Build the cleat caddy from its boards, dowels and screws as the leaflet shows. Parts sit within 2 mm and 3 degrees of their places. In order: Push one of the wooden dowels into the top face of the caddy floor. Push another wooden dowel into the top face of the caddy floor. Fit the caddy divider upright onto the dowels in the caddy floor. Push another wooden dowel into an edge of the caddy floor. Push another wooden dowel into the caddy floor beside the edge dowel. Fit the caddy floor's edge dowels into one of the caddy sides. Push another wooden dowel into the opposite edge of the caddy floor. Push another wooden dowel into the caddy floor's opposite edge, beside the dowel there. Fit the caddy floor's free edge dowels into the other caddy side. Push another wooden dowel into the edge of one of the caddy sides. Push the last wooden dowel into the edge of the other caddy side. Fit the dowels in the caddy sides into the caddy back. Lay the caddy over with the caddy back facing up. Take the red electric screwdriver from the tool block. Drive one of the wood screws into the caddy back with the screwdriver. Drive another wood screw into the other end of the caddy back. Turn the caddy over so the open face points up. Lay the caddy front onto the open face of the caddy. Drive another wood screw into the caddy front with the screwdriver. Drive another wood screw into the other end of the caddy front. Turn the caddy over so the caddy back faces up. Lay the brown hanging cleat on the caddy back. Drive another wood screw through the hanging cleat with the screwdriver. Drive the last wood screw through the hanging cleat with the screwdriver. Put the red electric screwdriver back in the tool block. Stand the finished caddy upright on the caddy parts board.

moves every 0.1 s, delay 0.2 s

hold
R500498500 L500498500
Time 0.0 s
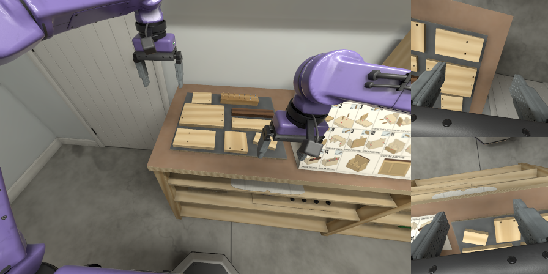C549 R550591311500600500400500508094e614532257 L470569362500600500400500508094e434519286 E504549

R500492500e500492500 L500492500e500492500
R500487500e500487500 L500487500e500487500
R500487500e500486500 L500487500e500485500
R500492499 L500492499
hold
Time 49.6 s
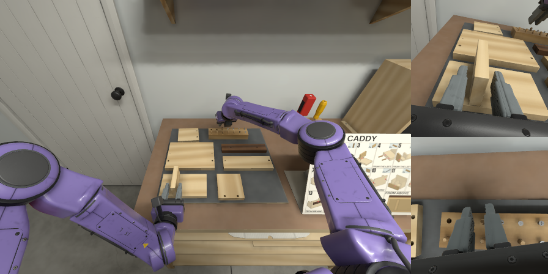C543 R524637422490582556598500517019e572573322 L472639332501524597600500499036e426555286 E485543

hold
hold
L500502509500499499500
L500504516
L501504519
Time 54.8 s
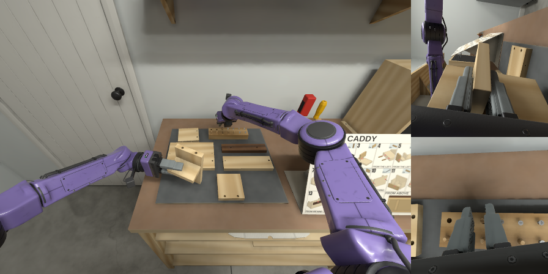C543 R524637422490582556598500517019e572573322 L482618334599503486498600503022e391586272 E485543

hold
hold
hold
hold
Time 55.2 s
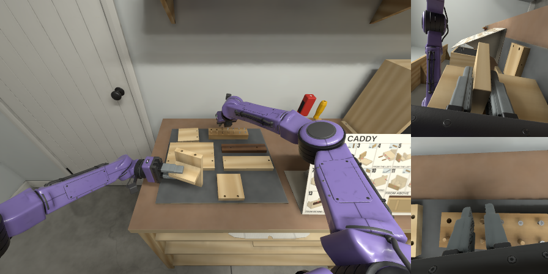C543 R524637422490582556599500517019e572573321 L482622334599500489500600500022e391588272 E485543

hold
L500501500501500499500
L500502500501500498500
hold
hold
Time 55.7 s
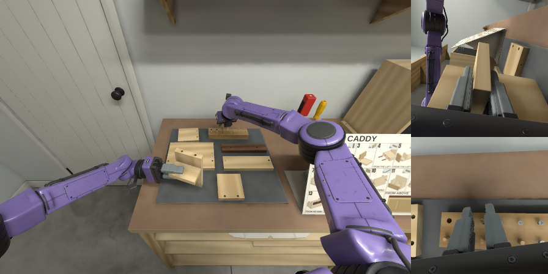C543 R524637422490582556599500517019e572573321 L482623334599500489500600500022e392588272 E485543

hold
hold
R501508500
R501516500
R501519500
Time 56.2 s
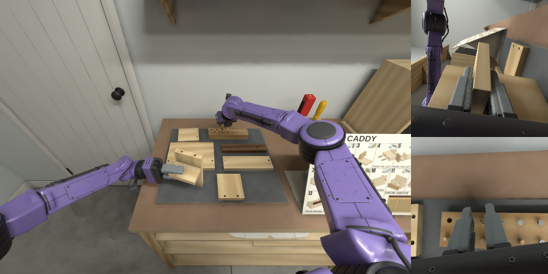C543 R524637422490582556599500517019e572573322 L482623334599499489501600501022e392588272 E485543

R501516501
R500510501
hold
hold
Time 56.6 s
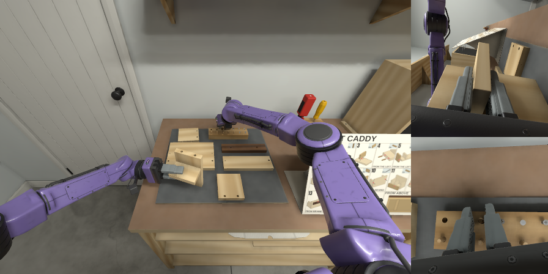C543 R524642422490582556599500517019e571575322 L482623334599499489501600501022e392588272 E485543

hold
hold
R500500500500500500481
hold
hold
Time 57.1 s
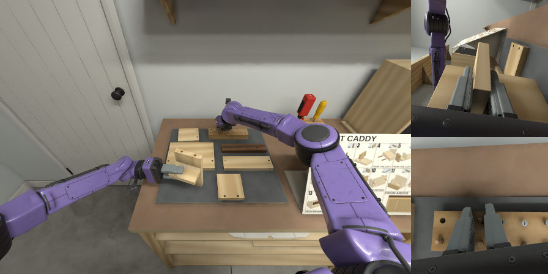C543 R524643423490582556599500517019e571576322 L482623334599499489501600501022e392588272 E485543

hold
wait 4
R500492500
R500478500
R496462491499497500500e514483496
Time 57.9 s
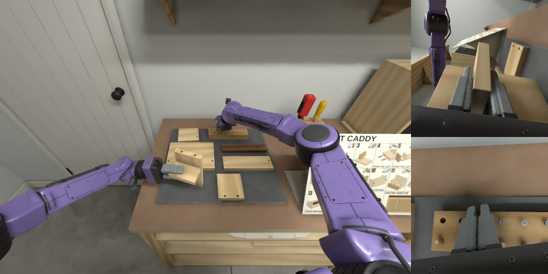C543 R524643423490582556599500517006e571575322 L482623334599499489501600501022e392588272 E485543

R490449475497492502500
R482444458495487503500
R476443444493482504500
R472447436493478504500
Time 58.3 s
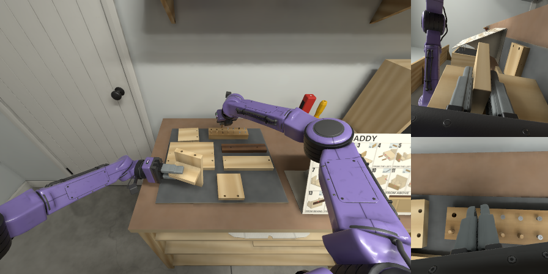C543 R522629417485583554597502523006e578568320 L482622334599499489501600501022e392588272 E485543

R470450431494475504500e536483482
R469454428495474504500
R468457426496473504500
R468461424498472503500
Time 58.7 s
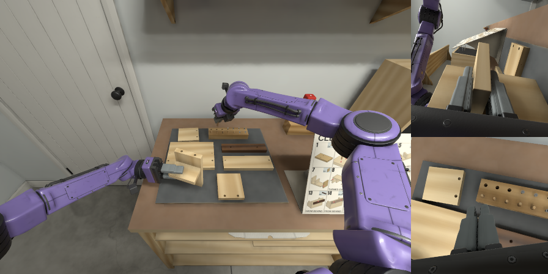C543 R512612396470585544588508546006e589561314 L482622334599499489501600501022e392588272 E485543

R467464423500471502500
R467468421502470501500e517495488
R467472420504468500500
R469479422506467499500
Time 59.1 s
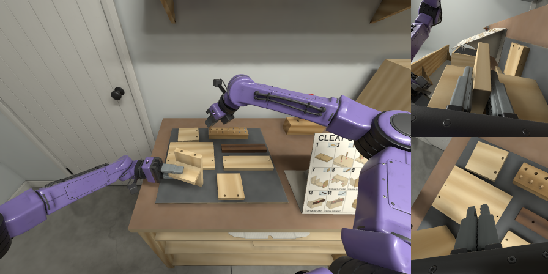C543 R502600373456584533570510570006e596558309 L482622334599499489501600501022e392588272 E485543

R471488427508468498500
R476498440507473498500
R482509456505482499500
R489512472503490499500 L500500500
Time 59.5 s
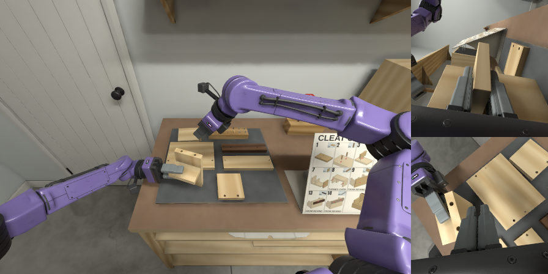C543 R492595350448582523543502590006e599557307 L482622334599499489501600501022e392588273 E485543

R495511486501495500500
R498505494
hold
hold
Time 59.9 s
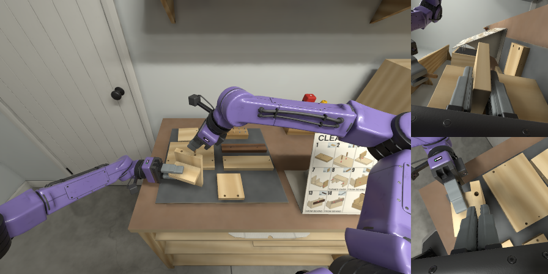C543 R490598343447582520535499594006e599557307 L482622334599499489501600501022e392588272 E485543

hold
R500500500
hold
R500503500
R499505500
R499508500
R499509500
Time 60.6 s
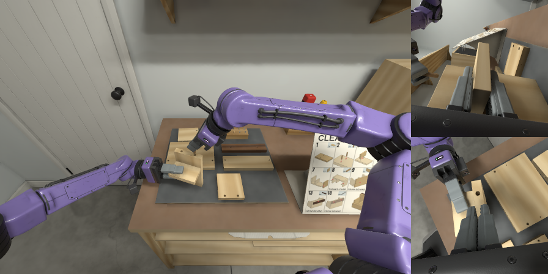C543 R489599342446582520534500594006e599557307 L482622334599499489501600501022e392588272 E485543

R500509500
R500509500
hold
R500505500
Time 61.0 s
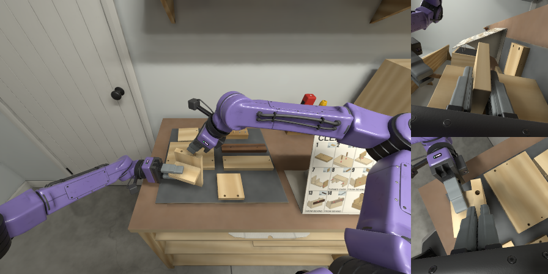C543 R489601342446582520534499594006e599558307 L482622334599499489501600501022e392588272 E485543

hold
hold
R500502500500500500510
R500499500
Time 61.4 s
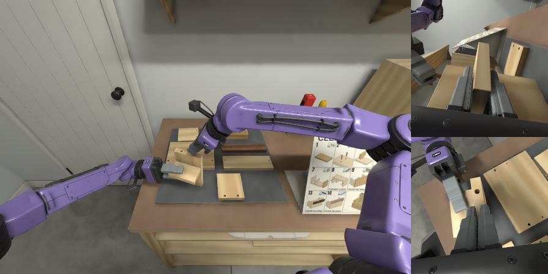C543 R489602343446582520534499594006e599558307 L482622334599499489501600501022e392588273 E485543

R500495500e499502501
R500489500
R500488500
R500489500
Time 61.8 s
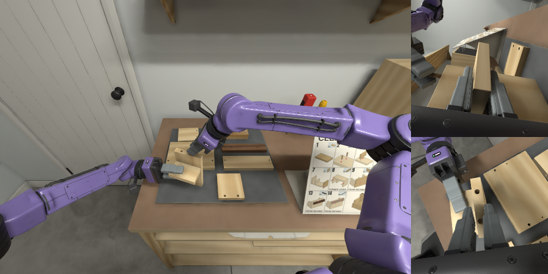C543 R489601342446582520534499594016e599559307 L482622334599499489501600501022e392588272 E485543

R500492500
hold
R500498500
hold
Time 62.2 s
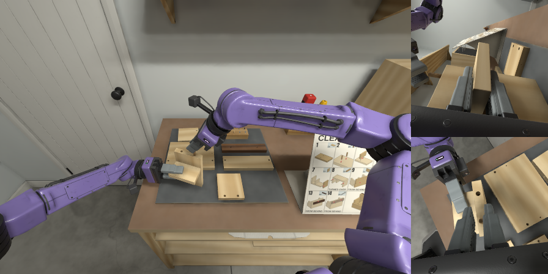C543 R489598342446582520534499594016e599558307 L482622334599499489501600501022e392588272 E485543

hold
R500500500500500500484
hold
hold
hold
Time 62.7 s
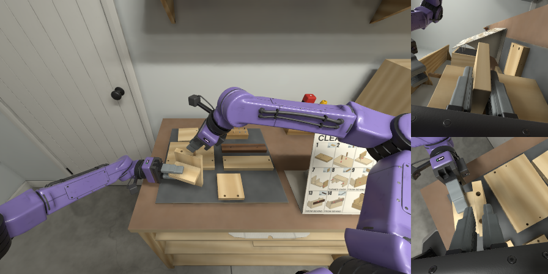C543 R489598342446582520534499594000e599558307 L482622334599499489501600501022e392588272 E485543

R500503500
R500508500
R500513500
R500515500
R500519500
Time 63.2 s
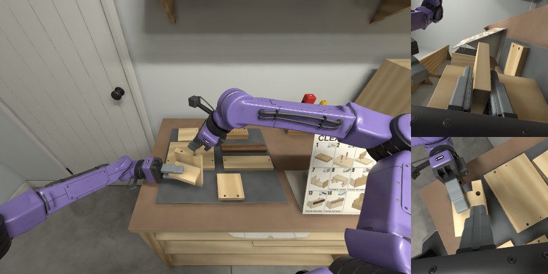C543 R489599342446582521534499594000e599558307 L482622334599499489501600501022e392588272 E485543

R500521500
R500522501
R500523501
R500522501
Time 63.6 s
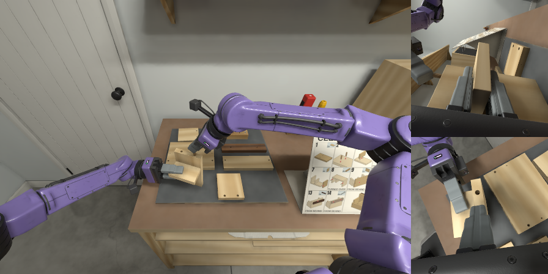C543 R489601343445581521534498594000e600560308 L482623335599499489501600501022e392589273 E485543

hold
hold
R500519502
hold
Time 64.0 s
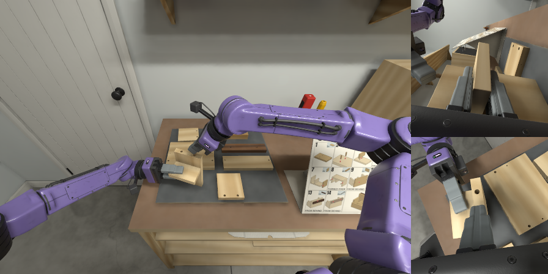C543 R489602343444580522534498594000e600560308 L482623335599499490501600501022e392589273 E485543

hold
R500505502498500497519 L500500501
R501492504498501497500
R504482518498506498500
R508468535500512500500
R513480553500519500500e491493504
